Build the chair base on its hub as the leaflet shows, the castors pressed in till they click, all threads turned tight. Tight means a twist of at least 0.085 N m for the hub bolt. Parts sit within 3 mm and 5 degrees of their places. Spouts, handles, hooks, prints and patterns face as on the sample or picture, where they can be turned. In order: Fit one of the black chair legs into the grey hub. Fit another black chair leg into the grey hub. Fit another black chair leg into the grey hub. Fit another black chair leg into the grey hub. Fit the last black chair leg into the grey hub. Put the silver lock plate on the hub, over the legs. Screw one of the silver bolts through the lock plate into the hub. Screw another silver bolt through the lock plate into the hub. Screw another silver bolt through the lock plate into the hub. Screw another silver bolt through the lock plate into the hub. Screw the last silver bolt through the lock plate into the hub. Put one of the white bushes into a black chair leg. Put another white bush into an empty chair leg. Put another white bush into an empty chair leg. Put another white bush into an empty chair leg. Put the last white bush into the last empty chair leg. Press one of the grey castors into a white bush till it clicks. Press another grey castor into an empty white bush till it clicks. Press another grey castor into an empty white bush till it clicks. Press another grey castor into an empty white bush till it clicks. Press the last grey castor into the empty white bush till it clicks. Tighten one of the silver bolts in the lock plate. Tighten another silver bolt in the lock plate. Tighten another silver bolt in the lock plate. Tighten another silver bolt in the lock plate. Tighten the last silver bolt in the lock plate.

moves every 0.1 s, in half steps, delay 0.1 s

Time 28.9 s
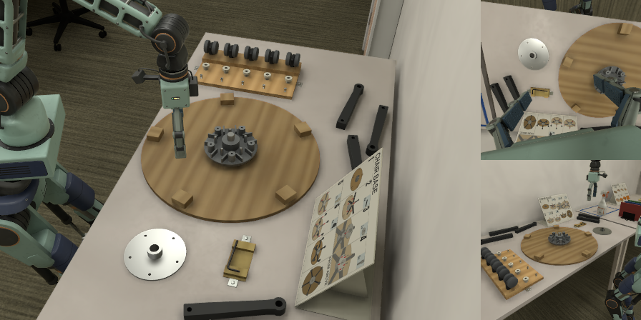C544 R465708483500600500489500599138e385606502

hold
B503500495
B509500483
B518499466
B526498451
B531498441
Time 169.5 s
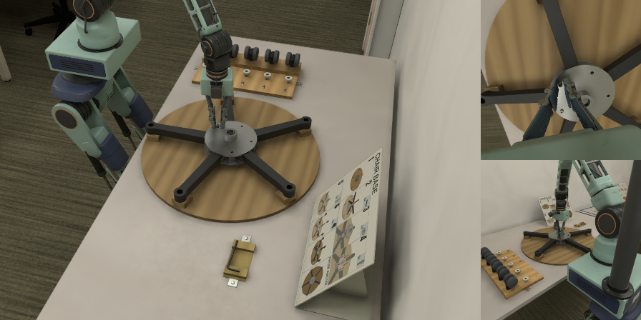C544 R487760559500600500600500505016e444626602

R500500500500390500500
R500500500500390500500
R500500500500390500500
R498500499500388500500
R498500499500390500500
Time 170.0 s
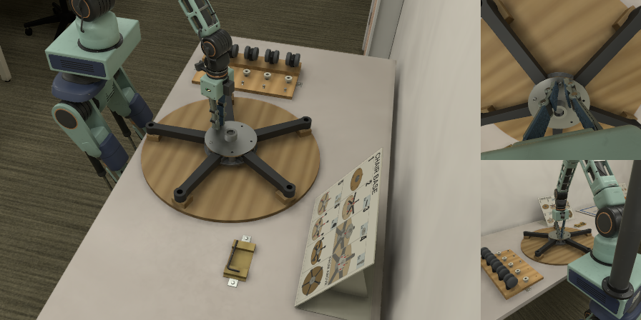C544 R487760559501600500545500589016e438625594

R500500500500392500500
R500500500500390500500
R500500500500390500500
R499502502502390501500
R499502502500390500500
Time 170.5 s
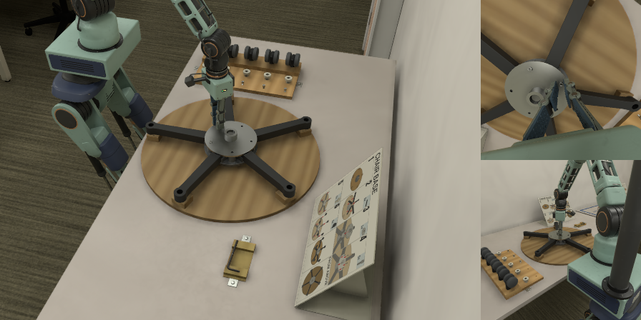C544 R487760559501600500446501584016e432625586

R500500500500390500500
R500498500500390500500
R501500498500392500500
R498502499500400500500
R500500500500416500500
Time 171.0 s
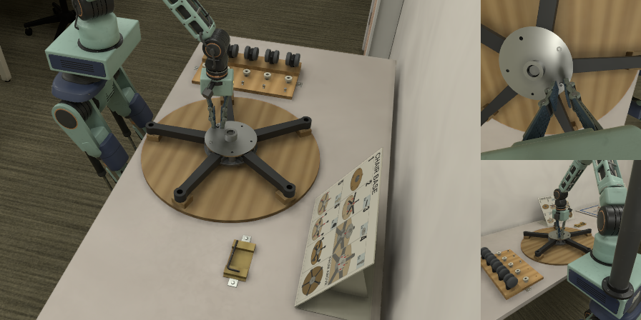C544 R487760559500600500400500496016e427628577

R500500500500450500500
hold
hold
R500500500500502500484
hold
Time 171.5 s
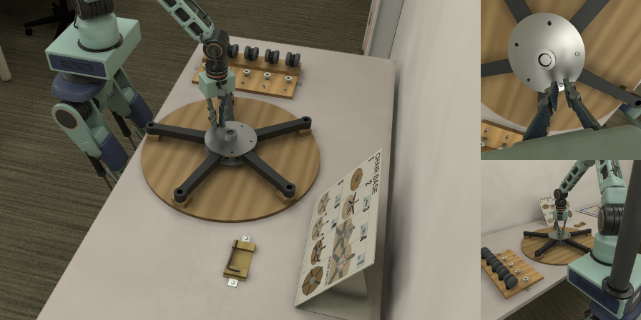C544 R487760559501600500410500456016e424629573

hold
hold
hold
hold
hold
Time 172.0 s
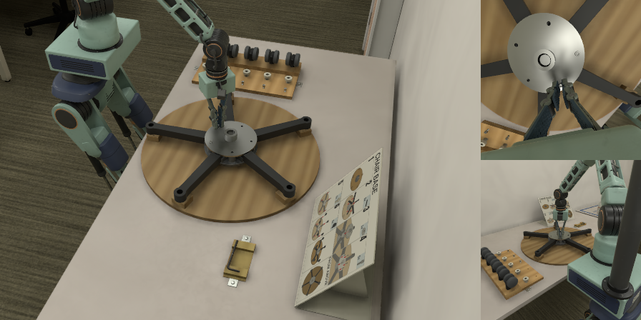C544 R487760559500600500410500457008e424629574

hold
R502500501501534498500
R502500501501570498500
R502500501500594500500
R502500501500606500500
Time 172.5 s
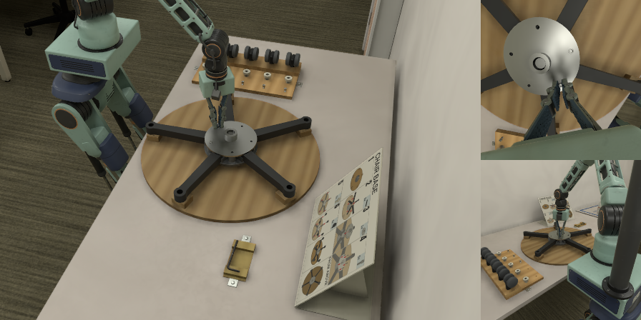C544 R486760559501600500402501481008e425628575

R502500501500610500500
R502500501500610500500
R503500502500610500500
R503500502500610500500
R503500502500612500500
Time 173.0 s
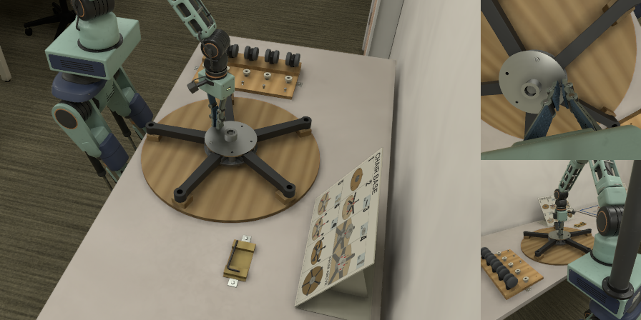C544 R486760559501600500432501574007e431626584

R503500502500612500500
R504500500500610500500
R504500500500610500500
R504500500500610500500
R504500500501612498500
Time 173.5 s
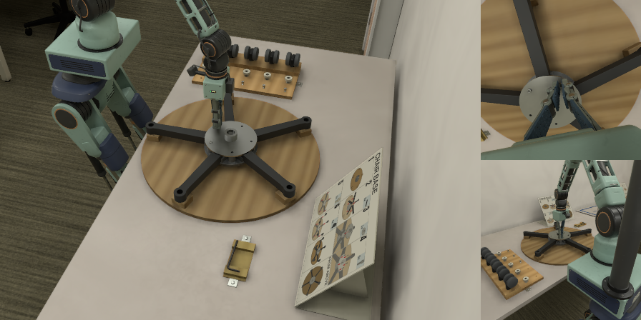C544 R486760559500600500530500595007e437625593

R504500500500610500500
R503500499500610500500
R503500499500610500500
R503500499500610500500
R503500499500612500500
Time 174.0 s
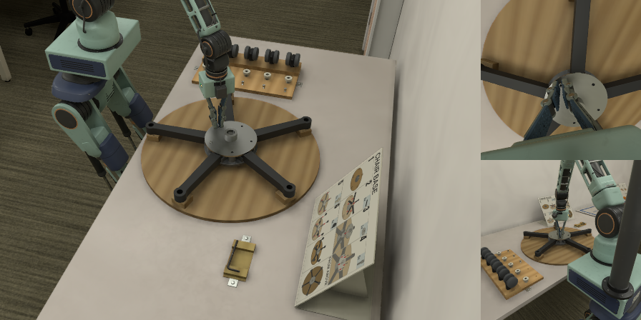C544 R486760559500600500598499522008e443626601

R503500499500612500500
R503500499500610500500
R503500499500610500500
R502500501499610502500
R502500501499610502500
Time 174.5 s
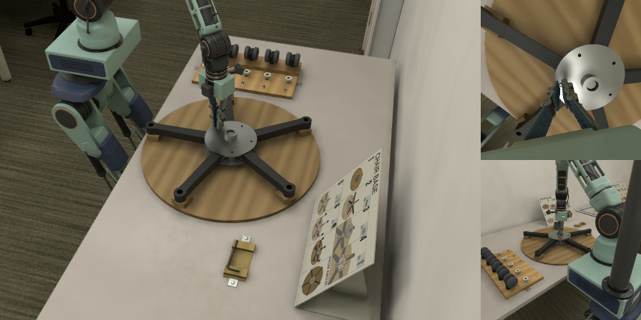C544 R486760559501600501568500426008e449628609

R502500501500600500500
R502500501500582500510
R502500501500548500508
hold
hold
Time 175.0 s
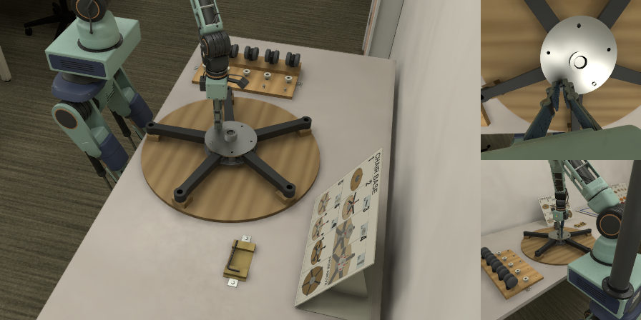C544 R487760559501600500494500400014e454632616

R498500499500494500500
R498500499500464500500
R498500499500430500500
R500500500500408500500
R500500500500394500500
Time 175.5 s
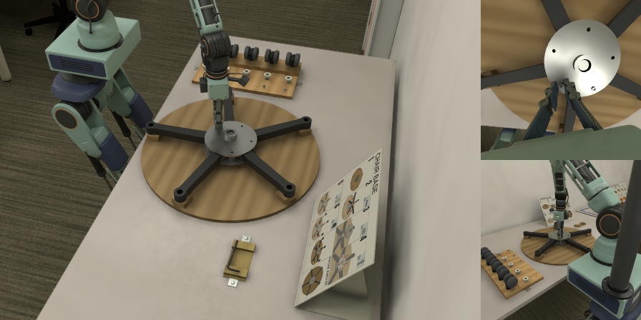C544 R487760559501600500519500402016e452631614

R500500500500390500500
R500498500500390500500
R500500500498390499500
R500500500498390499500
R498500499500390500500
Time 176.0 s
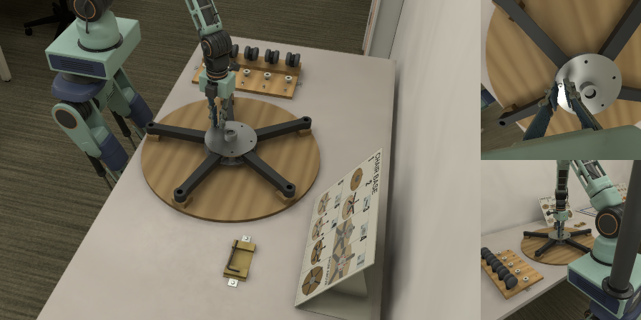C544 R487760559501600500594499466016e446627606

R498500499500392500500
R500500500500390500500
R499500502500388500500
R500500500500390500500
R500500500500392500500
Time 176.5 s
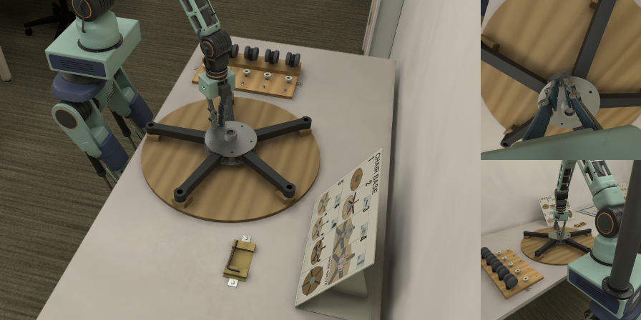C544 R487760559501600500576500565016e440625597

R500500500500390500500
R500500500500390500500
R500500500500390500500
R500500500500390500500
R500500500500390500500
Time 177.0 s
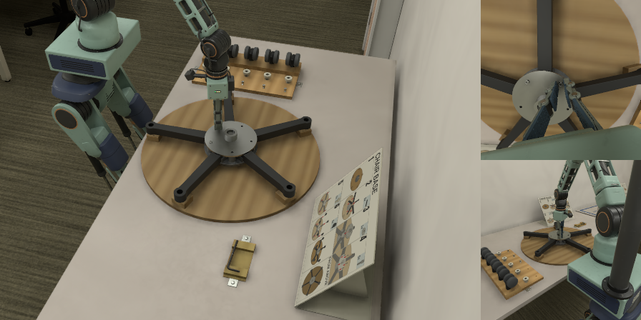C544 R487760559501600500483500599016e435625589

R500502500500390500500
R498502499500388500500
R498500499500388500500
R500500500500390500500
R502500501500392500500
